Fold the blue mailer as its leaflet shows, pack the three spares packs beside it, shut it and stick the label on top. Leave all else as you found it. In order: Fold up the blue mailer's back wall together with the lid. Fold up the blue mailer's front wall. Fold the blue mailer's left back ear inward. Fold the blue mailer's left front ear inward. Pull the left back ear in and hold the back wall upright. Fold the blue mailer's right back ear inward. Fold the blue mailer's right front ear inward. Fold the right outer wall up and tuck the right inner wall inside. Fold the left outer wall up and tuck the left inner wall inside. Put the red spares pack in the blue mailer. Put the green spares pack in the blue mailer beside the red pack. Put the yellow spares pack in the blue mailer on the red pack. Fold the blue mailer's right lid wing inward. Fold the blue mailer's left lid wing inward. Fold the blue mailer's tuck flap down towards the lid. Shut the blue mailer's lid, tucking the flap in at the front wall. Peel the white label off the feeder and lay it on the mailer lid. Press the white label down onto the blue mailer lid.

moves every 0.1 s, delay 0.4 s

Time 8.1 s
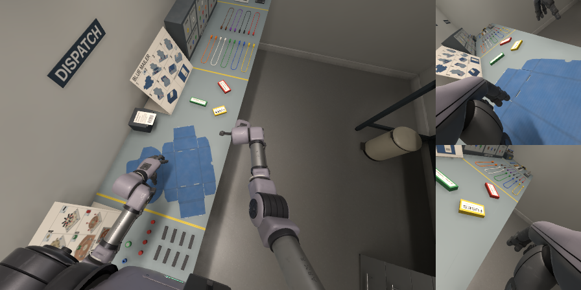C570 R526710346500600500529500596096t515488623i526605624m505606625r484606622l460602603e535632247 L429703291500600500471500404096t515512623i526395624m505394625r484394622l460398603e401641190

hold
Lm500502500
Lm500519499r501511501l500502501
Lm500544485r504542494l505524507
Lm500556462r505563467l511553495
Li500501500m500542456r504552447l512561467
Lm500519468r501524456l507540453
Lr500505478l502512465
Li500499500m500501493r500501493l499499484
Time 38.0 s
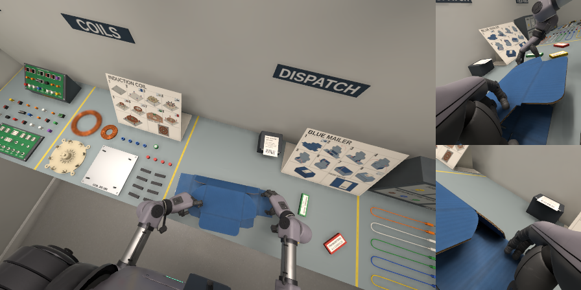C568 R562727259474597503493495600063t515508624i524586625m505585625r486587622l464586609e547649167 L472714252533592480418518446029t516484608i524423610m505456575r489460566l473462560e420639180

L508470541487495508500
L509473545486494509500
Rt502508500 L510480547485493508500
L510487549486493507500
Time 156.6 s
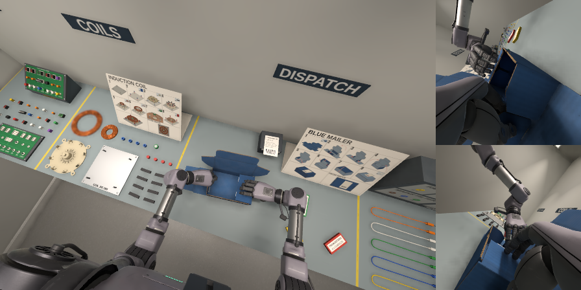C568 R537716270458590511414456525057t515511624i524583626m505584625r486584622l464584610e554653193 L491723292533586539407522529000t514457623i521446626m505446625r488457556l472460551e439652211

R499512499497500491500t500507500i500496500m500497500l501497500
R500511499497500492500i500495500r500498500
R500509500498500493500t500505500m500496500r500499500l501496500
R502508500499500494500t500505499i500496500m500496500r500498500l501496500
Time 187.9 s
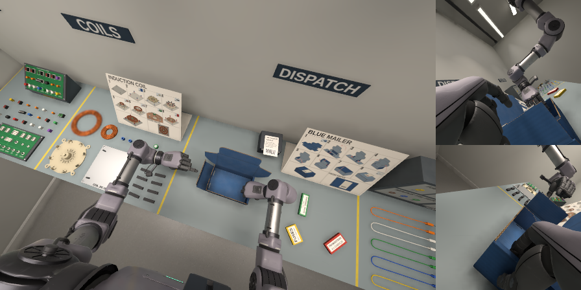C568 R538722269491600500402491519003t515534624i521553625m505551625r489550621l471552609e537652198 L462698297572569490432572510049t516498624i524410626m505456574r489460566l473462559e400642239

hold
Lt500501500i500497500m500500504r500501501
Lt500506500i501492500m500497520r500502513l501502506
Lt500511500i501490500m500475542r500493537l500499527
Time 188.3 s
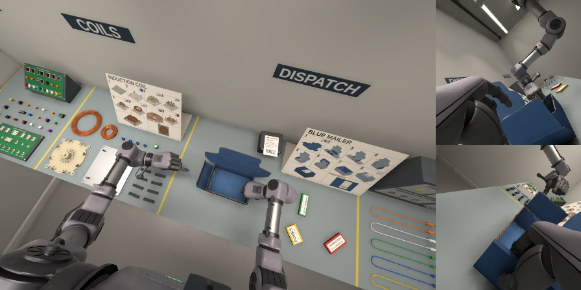C568 R538722269491600500402491519003t515534624i521553625m505552625r489550621l471552609e537652198 L456698298572569492431572507049t515497624i524410626m505456574r489460566l473462559e398642238

Lt500513499i501491499m500452544r497456553l496475547
Li501492498m500442529r495439542l489443540
Lr496447519l488440518
Lm500480501r498475502l492462498
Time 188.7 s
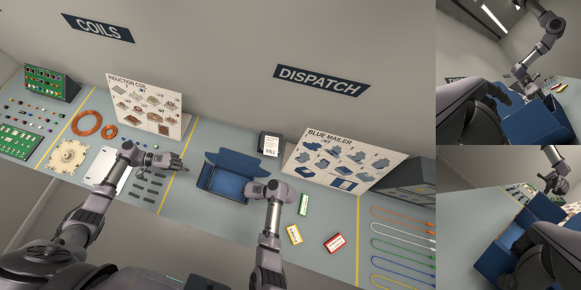C568 R538722269491600500402491519003t515534624i521553625m505552625r489550621l471552609e537652198 L456698298572569492431572507060t515503624i525403626m505453596r489462581l474465568e398642238

Lr499487498l497485495
L499501500t501499500i499506501m500503500r500498499l501507503
L499505500t500496501i499509501m500507500r500503499l502509504
L499510500t500493501i499512501m500510500r501509499l501505502
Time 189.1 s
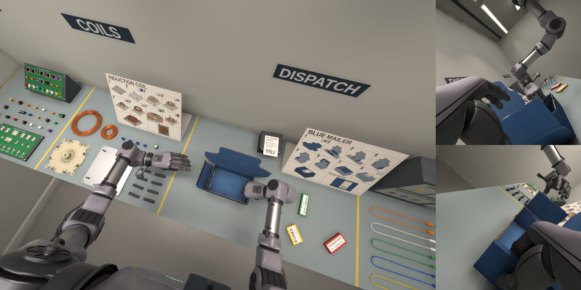C568 R538722269491600500402491519003t515534624i521553625m505552625r489550621l471552609e537652198 L456698298572569492431572507096t515512623i526395624m505396625r485402623l462405607e398642238

L499512499t500490501i499511500m500511500r501511500l500501500
L499513499t500489500i499506500m500510500r500505500l500501500
L500513500t500490500i500504500m500505500r500505500
Rt502532486r500499500 L501512500t500496500i500502500m500504500r500503500l500499500
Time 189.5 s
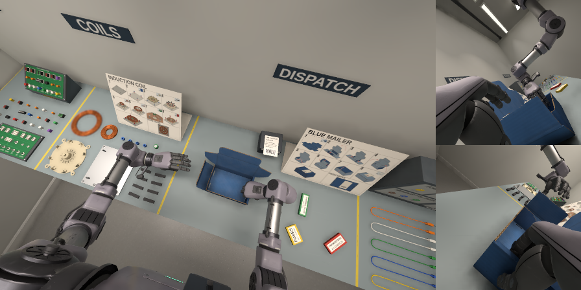C568 R538722269491600500402491519003t515534624i521553625m505552625r489550621l471552609e537652198 L456700298572569492431572507090t515508624i525404625m505401625r485403622l463410609e399642239

L503510498t500498500i500503500m500501500
L507508497t500492500i500505500m500503500
L513506495t500498500i500501500m500501500
Rr500497499 L517504494i500499500
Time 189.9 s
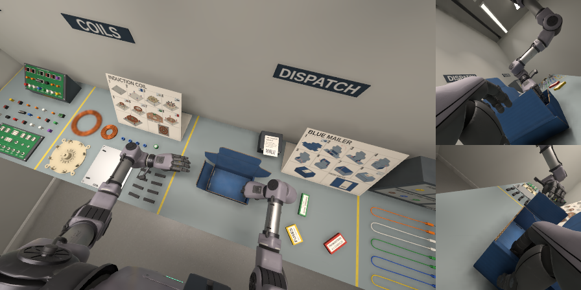C568 R538722269491600500402491519003t515534624i521553625m505552625r489550621l471552609e537652198 L457706297572569492431572507070t515496624i524411625m505410625r485410622l464414610e403643242

L521503492500501500500
L524502492500502500500
L528498490500503500500i500499500
L529494489500504500500
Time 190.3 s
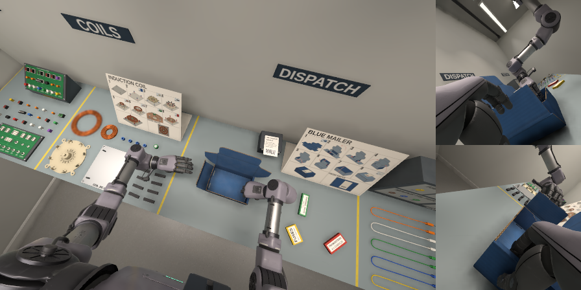C568 R538722269491600500402491519003t515534624i521553625m505552625r489551621l471552609e537652198 L462709296572569492431572507065t515493624i524414625m505412625r485411622l463412609e407645241

L531494488500505500500
L532497488500505501500
L531499489501505504500
L527500490502504508500i500501500r500501500l500501500
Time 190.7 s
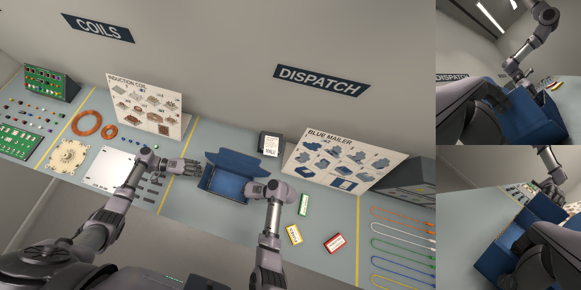C568 R538722269491600500402491519003t515534624i521553625m505552625r489550621l471552609e537652198 L473708292571569489431572510067t515494624i524412625m505412625r485411622l463412609e413648237

L524501492503504513500t500499500m500501500r500502500l500499499
L520503493503503515500l500500499
L512508496502502511500i500501500l500501500
L505513498502501506500t500498500i500502500m500501500r500501500l501503501
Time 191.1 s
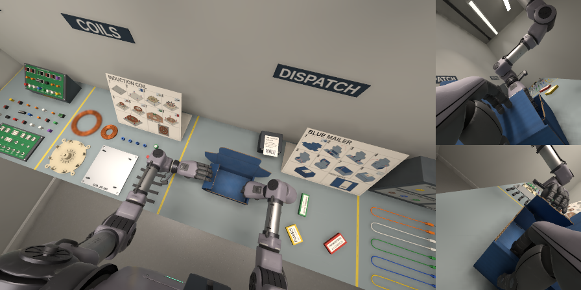C568 R538722269491600500402491519003t515534624i521553625m505552625r489550621l471552609e537652198 L486707287566574485428568516067t515494624i524413625m505412625r485411622l463412610e422651232

L501514499502500506500t500497500r500503500
L502513499502500508500t500489500i500506500m500504500r501506500l501506500
L503512498503500511500t501479498i499511500m500507499
L503511498503500513500t502468494i499517499m500511499
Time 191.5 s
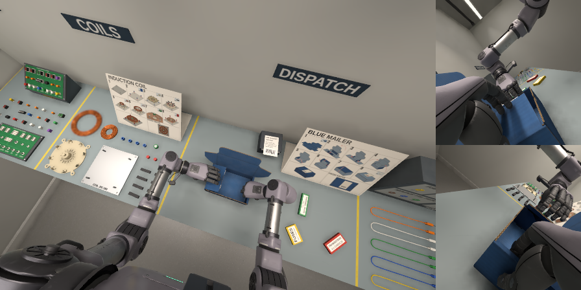C568 R538722269491600500402491519003t515534624i521553625m505552625r489550622l471552609e537652198 L492711285553584486419555521065t515493624i524414625m505413625r486413622l464413609e431653228

L503510498503500513500t501480496i499512499m500507499r500503500l500502500
L504511498503500511500i499512498m500508499r500504500l501503500
L505513497503500510500t501495500i500507499m500504500r501507500l501506500
L505514497502500509500r501508500l501507500
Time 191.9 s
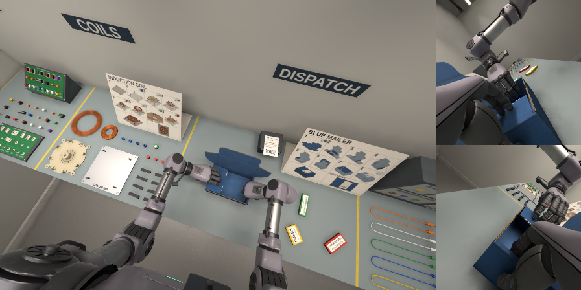C568 R538722269491600500402491519003t515534624i521553625m505552625r489550621l471552609e537652198 L492716285540591489412541522043t515479624i523422625m505419625r486419622l465419609e437653226

L504513498502500507500t501494500i500502500
L501511498502500506500t502487498i500505500m500504500r500505500l501505500
L499510499501500505500t501485497m500505500r500503499l501505500
L499508498500500504500t501485497i500507499m500505500r500503499
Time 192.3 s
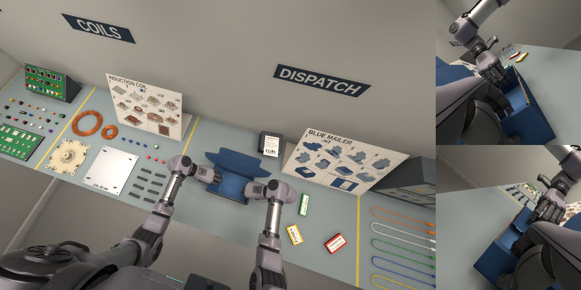C568 R538722269491600500402491519003t515534624i521553625m505552625r489550621l471552609e537652198 L492721285525597493406526524034t515476623i523429624m505426624r487425622l466425609e444653223

L500505498t502485496i500508498m500505499r500503499l501504500
L501503498500500500500t502485496i500508498m500505499l501504500
Lt502484495i500507498
Lt502485496i500507499l500501500
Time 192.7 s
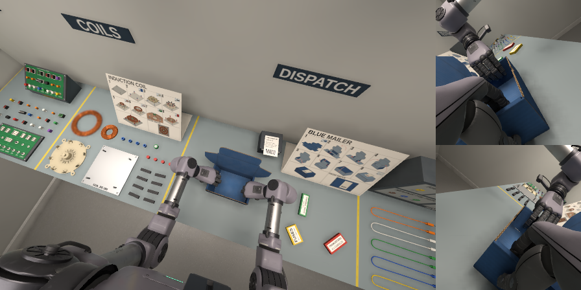C568 R538722269491600500402491519003t515534624i521553625m505552625r489550621l471552609e537652198 L491724285517598495405517524025t515471623i522433625m505431624r487430621l467431609e447653223

Lt502484496l500502500
L501503498500501499500t503481494i500509498m500504499r500502500
L500503498500502499500t503480494l500502500
L499503498499502499500t503479493i499510497m500505499l500502499
L498503498499502499500r500503500l500503499
L498504498t503478492i499511496l499502500
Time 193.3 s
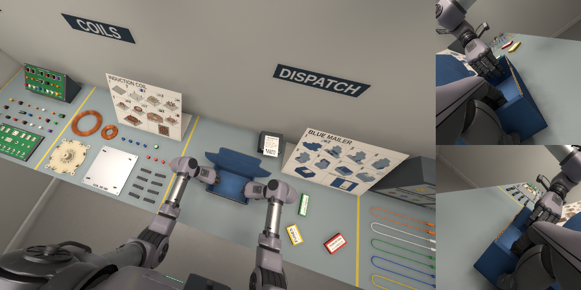C568 R538722269491600500402491519003t515534624i521553625m505552625r489550621l471552609e537652198 L491724285516599496404517524021t514470623i522435625m505433624r487432621l468433610e447653223

L498504498500502500500t503476492i499514496m500508498r500503499l499501500
L497504498500502500500t503475491i499515496r500504499l499501500
L497504498499502499500i499516495m500509497l499502500
L496504498498502497500t503475490i499517495m500510497l499502500
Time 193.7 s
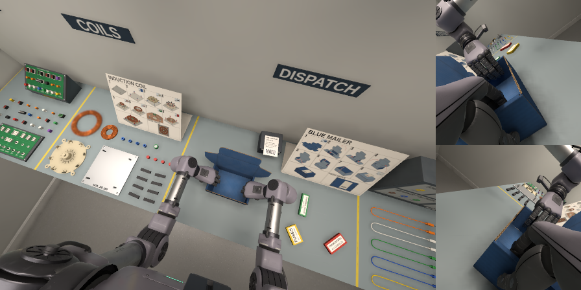C568 R538722269491600500402491519003t515534624i521553625m505552625r489550621l471552609e537652198 L491724285517598495405517527019t515468623i522435625m505433624r487433621l468434609e447653224

L496504498497501494500l499502500
L495503498497500492500r500504499l499502500
L495503498497500491500t502476490m500510496l499502500
L495502498497500491500l499503499
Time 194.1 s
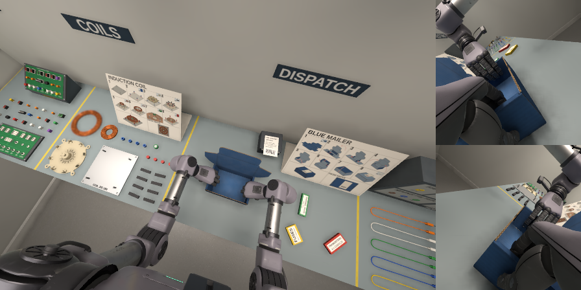C568 R538722269491600500402491519003t515534624i521553625m505552625r489550622l471552609e537652198 L490724286518598495406519530018t515467623i522434625m505433625r487433621l468434609e446653226

L496502498497500491500t502477491i499517494r500505499l499504499
L497501498496500491500t502479492l499504499
L498500499497500492500r500504499l498503500
L500500499499499498500t502478492i499514496m500507498l498503500
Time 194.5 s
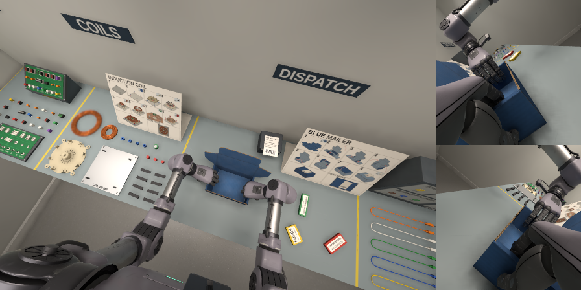C568 R538722269491600500402491519003t515534624i521553625m505552625r489550622l471552609e537652198 L490724286528595491409530529016t515465622i522435625m505434625r487434621l468434610e440653229

L502501499502499504500t502479492i499513496r500503499l498503500
L502502499503500507500l498503500
L503503498502500509500l498503499
L503504498502500510500l498503499
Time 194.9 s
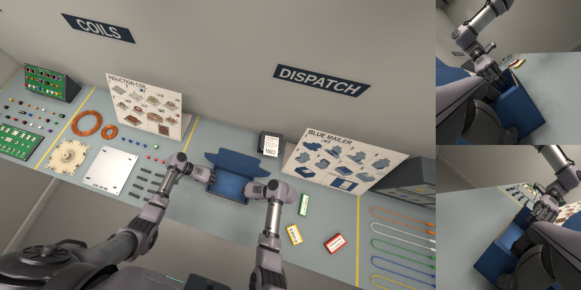C568 R538722269491600500402491519003t515534624i521553625m505552625r489550622l471552609e537652198 L489724285537592488412539528008t515462622i522440624m505439623r488438620l468434609e438653232

Rt504532485m500494497 L503505498503499509500l497502500
L503506498503499509500l497501500
L503506498503500509500l497501500
L503506498502500506500
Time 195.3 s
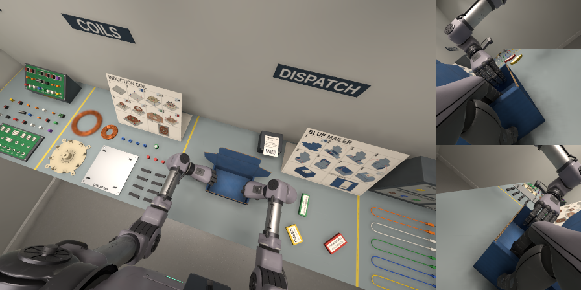C568 R538722269491600500402491519003t515534624i521553625m505552625r489550622l471552609e537652198 L489725285527596491409528530007t515462622i522440624m505440624r488438620l468436609e442653228

Lt503476489i499513495r500501500l500499501
Lt503477489
hold
Lt503478490l500502500
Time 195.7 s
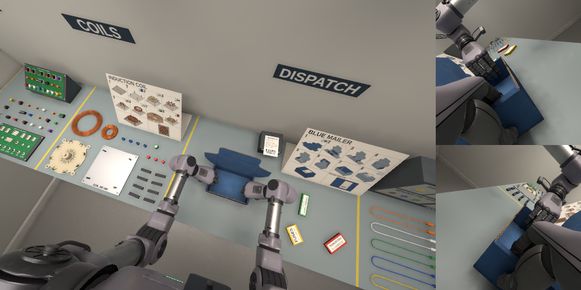C568 R538722269491600500402491519003t515534624i521553625m505552625r489550622l471552609e537652198 L489725285514599496406515530007t515462622i522441624m505440623r488439620l469437608e447653225

Lr500501500
L503504498499500499500
L502503498498500495500t502479490l500502500
L502502498497500492500
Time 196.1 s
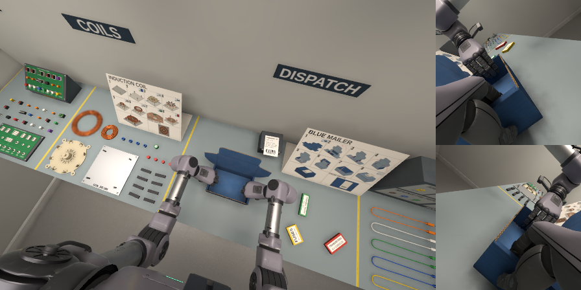C568 R538722269491600500402491519003t515534624i521553625m505552625r489550622l471552609e537652198 L489725286513599496406514530004t516460621i521442624m505441623r488439620l468436609e448653225

L501501498497500490500
L501500499496500489500r500502500l500503499
L501499499496500489500
L501497499496500488500
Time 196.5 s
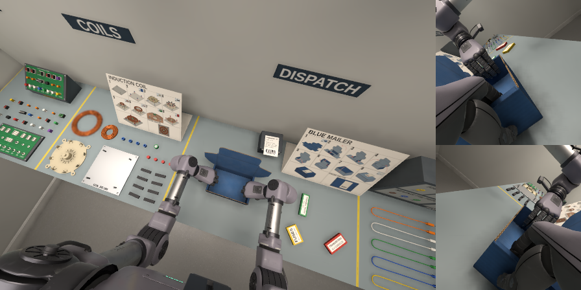C568 R538722269491600500402491519003t515534624i521553625m505552625r489550622l471552609e537652198 L489725286517598495406518530004t515460621i521442624m505441623r488439620l469438609e445653226

L500496500496499488500t503480491r500503499l500502500
L500496501497499489500
L501497501498499492500t503478490i499511495l500502500
L501497502i499510496m500502499r500501500
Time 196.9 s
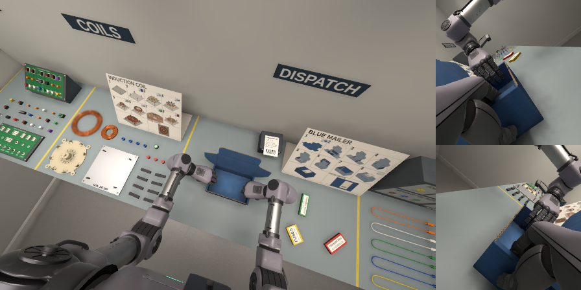C568 R538722269491600500402491519003t515534624i521553625m505552625r489550622l471552609e537652198 L489725285530595490410532529004t515460621i521442624m505441624r488440621l469437609e439653230

Lt503476489i499509496l501504499
hold
hold
L501499500501498500500r500502500l500502500
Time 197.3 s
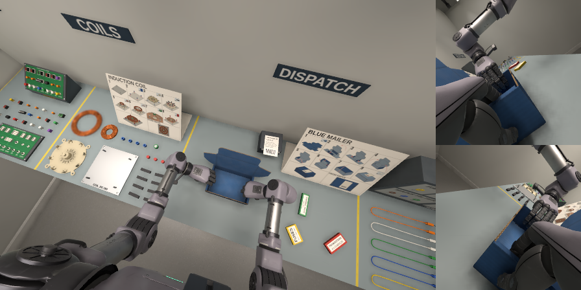C568 R538722269491600500402491519003t515534624i521553625m505552625r489551622l471552609e537652198 L489724285539591486413541529005t515463622i521443623m505442623r488441620l468435610e437652233

L502500500502498504500
L503501500503499507500
L504502499503499508500r500503499
L504503498503499509500m500503499l501502500
L504504498503499509500r500504498
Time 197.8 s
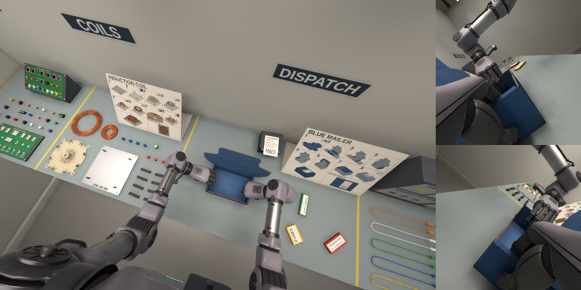C568 R538722269491600500402491519003t515534624i521553625m505552625r489551622l471552609e537652198 L489724285536592488412538529005t515462622i521442623m505442623r488441621l468436609e438653231

L504504498503500509500
L504505498503500509500l500502500
L504505498r500503499
L503505498500499502500t503478490r500502499l500502500
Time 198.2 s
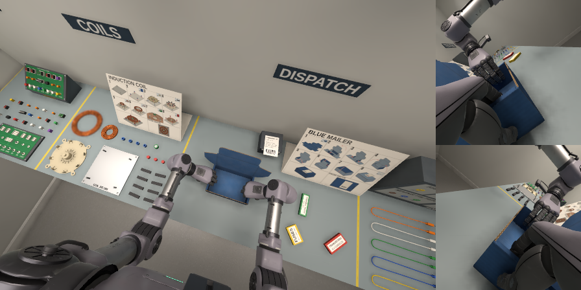C568 R538722269491600500402491519003t515534624i521553625m505552625r489551622l471552609e537652198 L489725285522597493407523530004t515461621i521442623m505441623r488441621l469438609e443653227

hold
Li499509497l500502500
L503505498500500500500
L503506497500500502500
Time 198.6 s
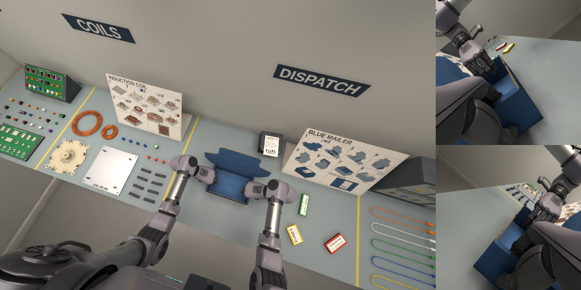C568 R538722269491600500402491519003t515534624i521553625m505552625r489551622l471552609e537652198 L489725286514599496406514531004t515461621i521443623m505442623r488442620l469439609e447653225

L504507497501500503500
L504508497501500504500i499511496r500501500
L504509497501500505500
L504509497501499505500
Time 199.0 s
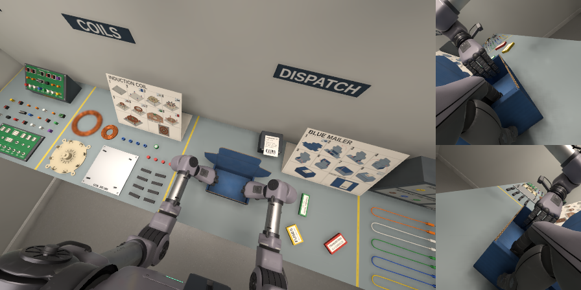C568 R538722269491600500402491519003t515534624i521553625m505552625r489551622l471552609e537652198 L489725286512599496406513531004t516461621i521442623m505442623r488441620l469440610e448652225

L504510497501499504500r500502500
hold
hold
Rt503531486m500495498r500496498 Lr500503499
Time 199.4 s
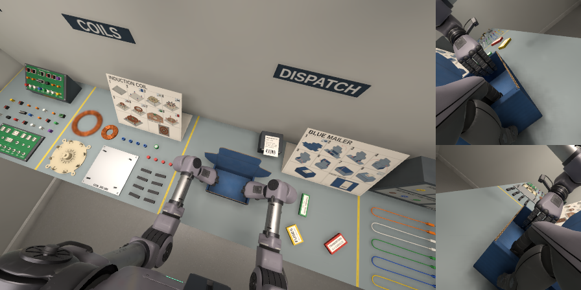C568 R538722269491600500402491519003t515534624i521553625m505552625r489550622l471552609e537652198 L489726286505600499405506531004t516461621i521442623m505441623r488441621l469441609e452652223

hold
L503507496499500500500t502483493i499508497r500502499
L502505496499500498500t501494498i500503499m500501500r500501500
L501502497498500497500t500501500i500499500m500499500r500499500l500499500
L500500497498500496500
L499497498498499495500i500498500m500498500r500498500l500498500
L499495499498498495500t500499499m500498500r500498500l500498500
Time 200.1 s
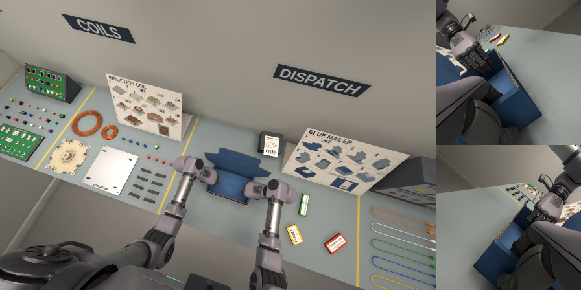C568 R538722269491600500402491519003t515534624i521553625m505552625r489550621l471552609e537652198 L489726286504600499405504531004t516461621i521443623m505442623r488442621l469441609e452652223

L500493501498497495500t500500499i500497500m500497500r500496500l499497500
L500493501498496494500t500507501i501492501m500493501r499491500l498493500
L499493501498496494500t500510502i501491502m500491502r499490501l498490500
L499496501t500512502i501492501
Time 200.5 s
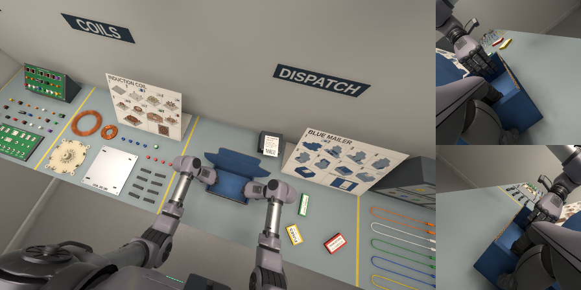C568 R538722269491600500402491519003t515534624i521553625m505552625r489550621l471552609e537652198 L489725285510599497405511530009t516465622i522441623m505440623r488440621l469439609e449652224

Lt500507502m500496501
Li500498500m500498500
Lt500499500
Lt500499500i500499501m500499500
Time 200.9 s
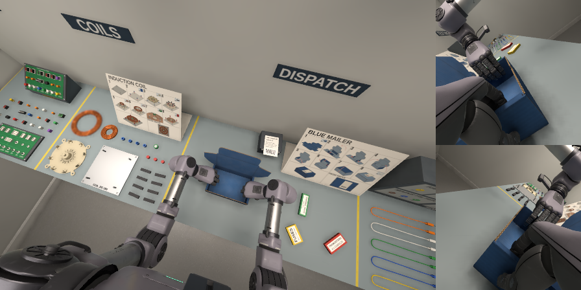C568 R538722269491600500402491519003t515534624i521553625m505552625r489550621l471552609e537652198 L490722286518598495405519525025t515473623i522433625m505432625r487431621l467431610e445653223

hold
L499501499
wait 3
L497484500499499494500
L493468500497499488500
L489466502496499487500
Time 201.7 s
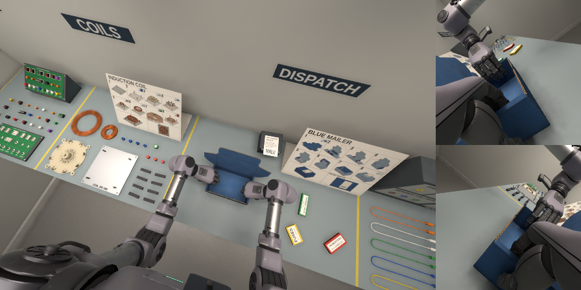C568 R538722269491600500402491519003t515534624i521553625m505552625r489550621l471552609e537652198 L490722286518598495405519525033t515477624i523429626m505429625r487429622l467428609e445653224

L489472504497499489500
L488487506498500493500
L488500507
L493504505
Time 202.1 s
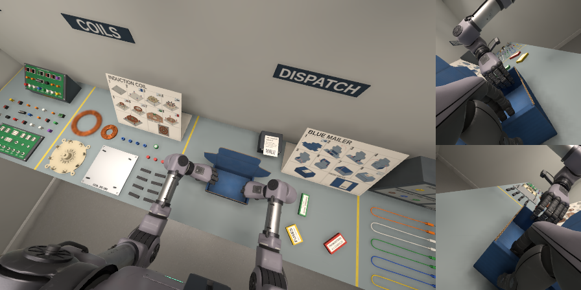C568 R538722269491600500402491519003t515534624i521553625m505552625r489551621l471552609e537652198 L488712286531595492408532523033t515477624i523429626m505429625r487429622l467428609e437653223

L497502502
hold
hold
L500504499
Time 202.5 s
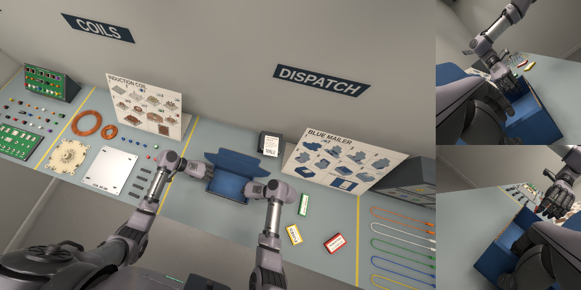C568 R538722269491600500402491519003t515534624i521553625m505552625r489550621l471552609e537652198 L484709289537593491410538522033t515477624i523429626m505429625r487429622l467428609e430653226

L500508499
L500509500
L499509500
L499510500
